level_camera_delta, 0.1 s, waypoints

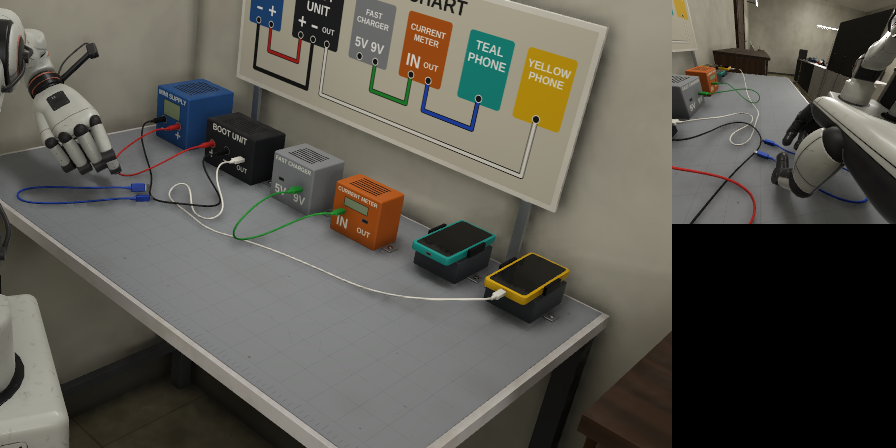R -333 634 1399, 54 84 0, 37 -23 -90, 6, tips 24 47 155, 25 86 157, 9 62 106, -14 57 94, -30 55 84. Base. Camera 674, 6 44 90, 99 -14 0

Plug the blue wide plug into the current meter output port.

R510509503500500500499t500500500i500500500m500500500r500501499l500501499 B500501500
